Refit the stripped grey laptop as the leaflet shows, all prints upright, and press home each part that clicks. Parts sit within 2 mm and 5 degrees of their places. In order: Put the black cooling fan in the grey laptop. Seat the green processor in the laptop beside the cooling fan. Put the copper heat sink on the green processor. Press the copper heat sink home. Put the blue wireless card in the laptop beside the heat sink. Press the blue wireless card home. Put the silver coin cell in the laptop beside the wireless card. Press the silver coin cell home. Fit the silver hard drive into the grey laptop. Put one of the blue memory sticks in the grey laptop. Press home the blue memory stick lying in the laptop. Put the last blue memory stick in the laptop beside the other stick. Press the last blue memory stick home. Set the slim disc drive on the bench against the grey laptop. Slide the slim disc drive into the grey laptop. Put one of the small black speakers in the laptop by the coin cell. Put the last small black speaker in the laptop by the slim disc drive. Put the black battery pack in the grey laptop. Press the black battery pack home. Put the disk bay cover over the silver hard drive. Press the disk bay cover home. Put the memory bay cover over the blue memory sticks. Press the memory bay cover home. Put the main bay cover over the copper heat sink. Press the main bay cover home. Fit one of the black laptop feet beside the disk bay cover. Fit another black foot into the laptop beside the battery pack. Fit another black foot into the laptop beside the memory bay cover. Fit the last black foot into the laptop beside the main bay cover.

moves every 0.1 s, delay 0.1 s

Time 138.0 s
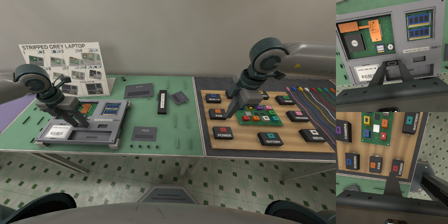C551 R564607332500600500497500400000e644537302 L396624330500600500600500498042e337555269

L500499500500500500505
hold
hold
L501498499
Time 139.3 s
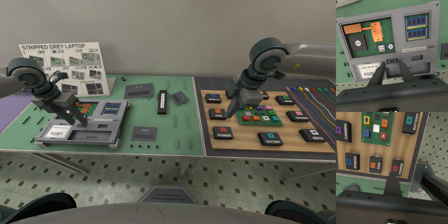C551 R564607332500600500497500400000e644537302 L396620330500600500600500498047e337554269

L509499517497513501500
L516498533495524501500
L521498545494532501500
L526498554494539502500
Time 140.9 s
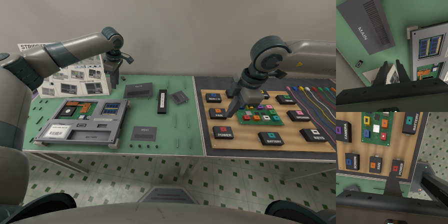C551 R564606331500600500497500400000e643535301 L421618398470595503484498401029e383553330

L498499576505541507500
L491499573506541507500
L487499567506540506500
L485499556506535504500
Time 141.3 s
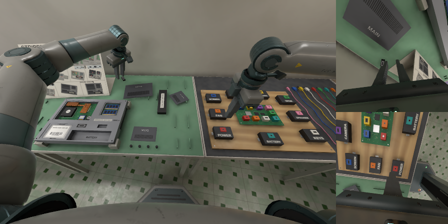C551 R564607331500600500497500400000e643536301 L420618422469593521441498419029e394552336

L486500545505530503500
L489503531504520502500
L493506520503512502500
L496508510
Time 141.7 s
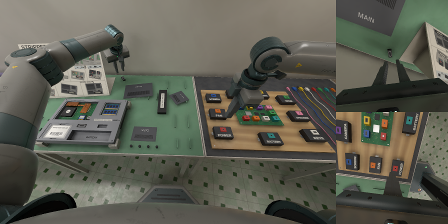C551 R564606331500600500497500400000e644536301 L417619437475591533419499442029e397553337

L498506504502502500500
hold
hold
hold
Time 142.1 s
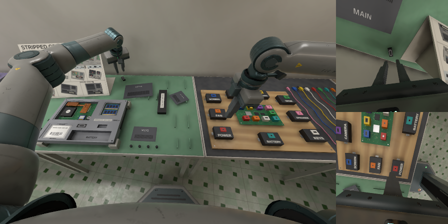C551 R564606331500600500497500400000e644536301 L416621439475590536417499444029e397554337

hold
hold
hold
L499499498
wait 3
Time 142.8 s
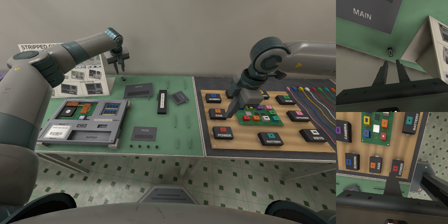C551 R564606331500600500497500400000e644536301 L416621439476590536417500444029e397554337

L500508498
L501518497e505508502
L502528497
L502531498
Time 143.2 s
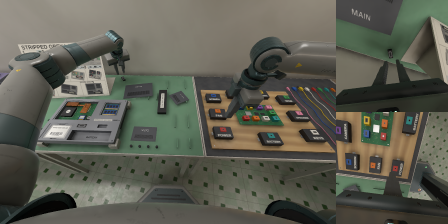C551 R564607331500600500497500400000e643536301 L416625438476590536417500444029e397556337

L501528498
L500520499
L500511498
hold
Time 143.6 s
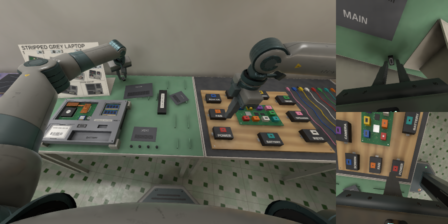C551 R564607331500600500497500400000e644536301 L416634438475590536417500444029e398561337

hold
hold
L500499499500500500478
hold
hold
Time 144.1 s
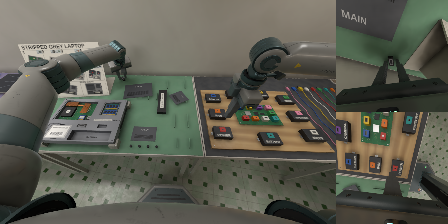C551 R564607331500600500497500400000e644536301 L416635438475590536417500444020e398561337

hold
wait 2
L500487497
L503476492
L510467476500497500500
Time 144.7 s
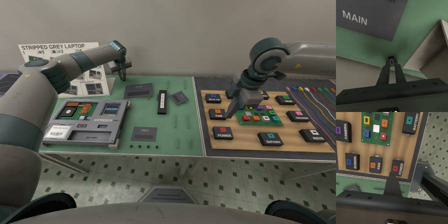C551 R564607331500600500497500400000e644536301 L417634438475590536417499444016e398561337

L519467458500493500500
L523472441500491500500e475483489
L524476433499489500500e475485487
L518483427499488499500e477489488
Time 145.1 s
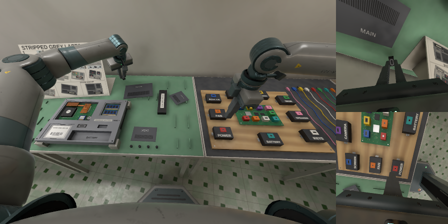C551 R564607331500600500497500400000e644536301 L423623424473590535421500439016e390555334

L511487424498485499500e479494488
L504492422498480500500e479497487
L499495420498477500500e483501489
L495497420499475500500e484503489
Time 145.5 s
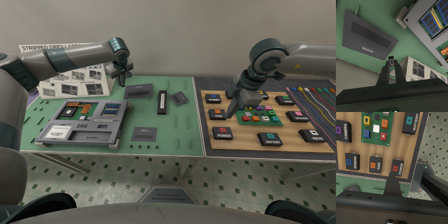C551 R564607331500600500497500400000e644536301 L427619400468590530433501425016e381552329

L492497421499476500500e484495489
Re499501501 L490499421499476500500e485480489
L490499420498477500500e486470489
L489499420498477500500e488466489
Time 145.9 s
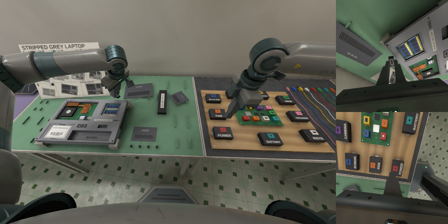C551 R564607331500600500497500400000e644536301 L425618374461590521456502410016e375550324

L490499420498477500500e489469489
L490500422498477500500e492474490
L491499426498478500500e492477490
L492499435498481500500e492485491
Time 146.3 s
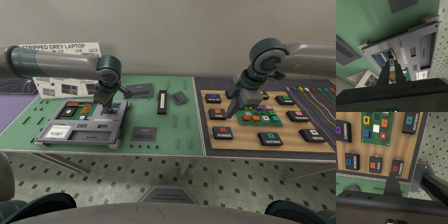C551 R564607332500600500497500400000e644536301 L422618348458590510480501402016e371540320

L493501446499484500500
L495506463499489500500
L497510478499493500500
L498508489
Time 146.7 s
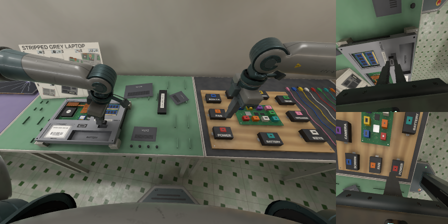C551 R564607332500600500497500400000e644536301 L420619331457590502497501400016e368536317

hold
L500501498
hold
hold
hold
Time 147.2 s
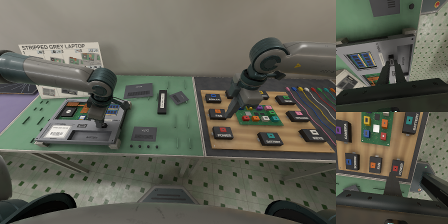C551 R564607332500600500497500400000e644536301 L419621330457590501499500400016e368538317

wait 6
L501500498
hold
L501503498
L500506499
L500507499
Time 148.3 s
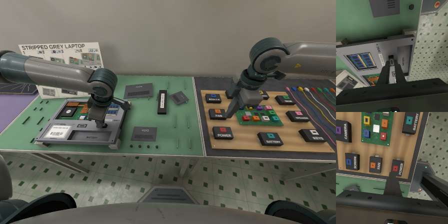C551 R564607332500600500497500400000e643536301 L420621330457590501499500400016e368538317

hold
L500502499
hold
hold
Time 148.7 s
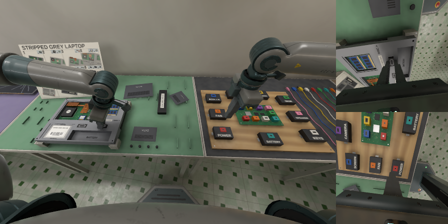C551 R564607332500600500497500400000e644536301 L420623330457590500499500400016e368539318

hold
L500499499500500501510
L500499499500500501506
hold
hold
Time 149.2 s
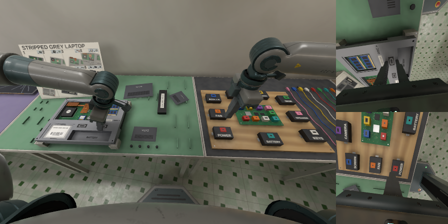C551 R564607332500600500497500400000e644536301 L420623330456590500499500400022e368540318

L500498500
L500494500
L500488500
L500486499
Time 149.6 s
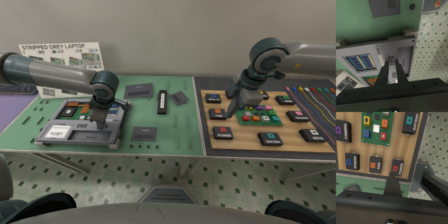C551 R564607332500600500497500400000e644536301 L420622330456590500499500400022e369539318

L500486499
hold
L500495499
hold
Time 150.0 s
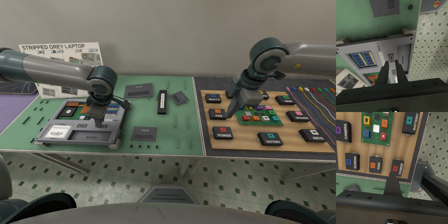C551 R564607332500600500497500400000e643536301 L420618330456590501499500400022e368537318

hold
hold
L508499504500495498540
L517500510500489496540
L532500520500479494526
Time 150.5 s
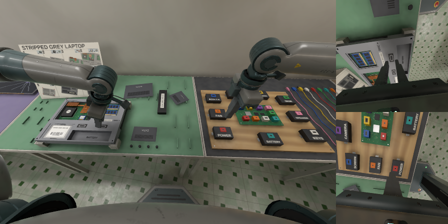C551 R564607332500600500497500400000e644536301 L420618330456590500500500400037e368537318

L544500529501472492500
L555500536503465490500e535502526
L561500540504462490500e536502526
L564500542506460489500e538503525
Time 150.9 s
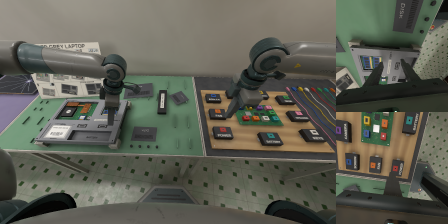C551 R564607332500600500497500400000e643536301 L433618339465593489528499404063e376537324

L565500544507459490500
L565500545509459490500
L565499546510459491500
L564499547511459492500
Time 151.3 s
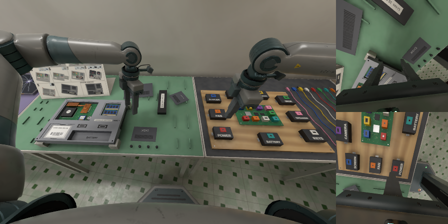C551 R564607331500600500497500400000e643536301 L455619353483597483569500428063e389539332

L562499546511459494500e541503518
L555500543511460495500e538500515
L548500538511463496500
L539501532510469498500
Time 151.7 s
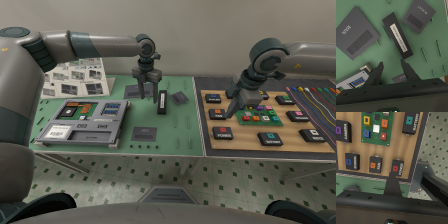C551 R564607331500600500497500400000e643536301 L476619369497599490595500468063e402540339

L532502525508477499500
L524504519506486499500
L516506513
L508506508
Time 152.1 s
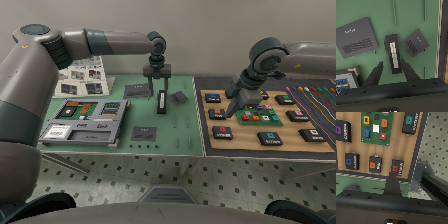C551 R564607331500600500497500400000e643536301 L488620379500600498600500498063e412540342

L503504503
L500502500
hold
hold
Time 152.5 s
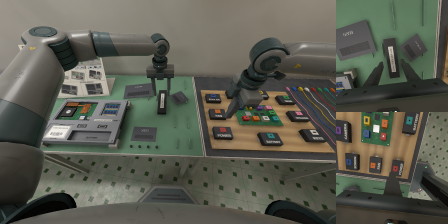C551 R564607331500600500497500400000e643536301 L490622381501600500600499499063e415541343

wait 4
L498499499
hold
hold
hold
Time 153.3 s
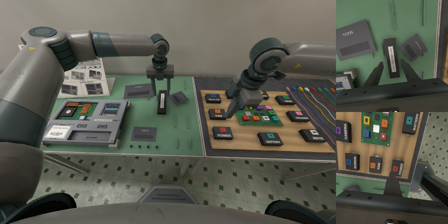C551 R564607331500600500497500400000e643536301 L490622381501600500600499499063e414541342

hold
L500508499
L500517498500500501500
L500526497
L500527498e506514502
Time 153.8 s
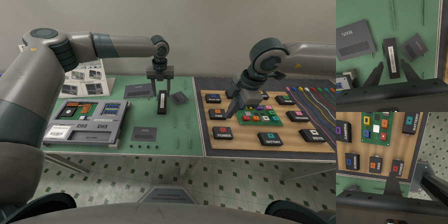C551 R564607331500600500497500400000e643536301 L490624381500600500600500499063e415543343

L500524499
L500518499
hold
L500503499
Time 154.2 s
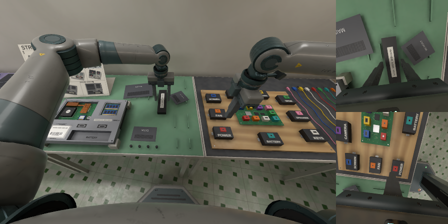C551 R564607331500600500497500400000e643535301 L490632380499600500600501499063e416546343

hold
hold
L499499499500500500473
hold
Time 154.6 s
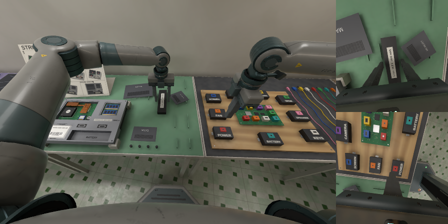C551 R564607331500600500497500400000e643535301 L490633380500600500600500499058e416547343

hold
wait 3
L497486497
L493473494500502500500
L481459485500508500500
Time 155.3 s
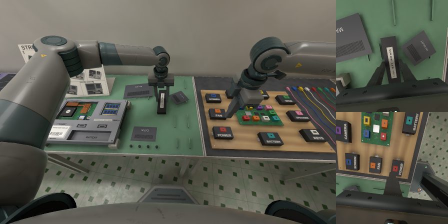C551 R564607331500600500497500400000e643535301 L490633380499600500600501499049e416547343

L467456474500516500500
L452465463499526500500e447478481
L442476455499534500500
L436487450499538500500
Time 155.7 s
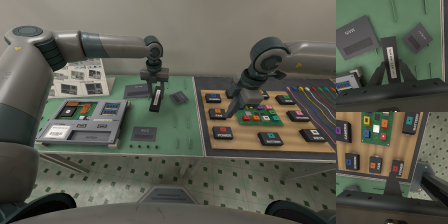C551 R564607331500600500497500400000e643535301 L481620373500600501599501484049e404539339

L434494448499539500500
L434496448499538500500
L434497447499537500500e435502455
L434497447499537500500e437503450
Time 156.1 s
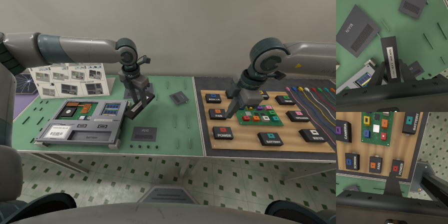C551 R564607331500600500497500400000e644536301 L460617357500600501582500443049e381538328

L434498447499537500500e438503444
L434498447499537500500e440506438
L435498448499537501500e443508434
L437498449500536501500e449510430
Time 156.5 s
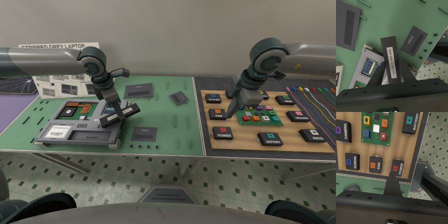C551 R564607331500600500497500400000e644536301 L439617340500600500551500414049e360539309

L441498452500534501500e454511428
L448499458499529500500e462512432
L458499465499524500500e471510441
L471504476499517500500
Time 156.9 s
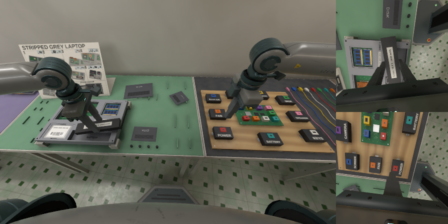C551 R564607332500600500497500400000e644536301 L419617324500600500514500401049e343543285

L482509485500510501500
L492508493500505501500
hold
hold
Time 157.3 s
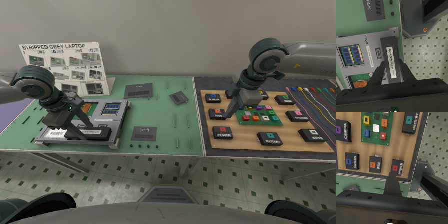C551 R564607332500600500497500400000e644536302 L411619318500600500498500400049e339545274

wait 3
L501498499
L502498499
hold
hold
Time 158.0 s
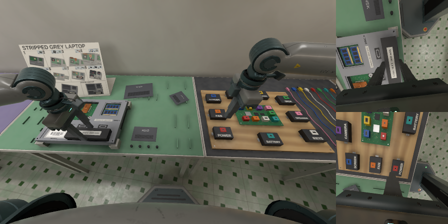C551 R564607332500600500497500400000e644536301 L410620318500600500497500400049e339546274

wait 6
L500499499
L499500499501499499500
L499507499
L499513499
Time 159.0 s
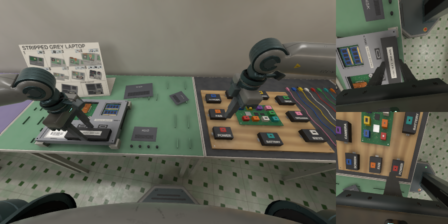C551 R564607332500600500497500400000e644536301 L411620318500600500498500400049e338546274

L500513498
L501508499
hold
hold
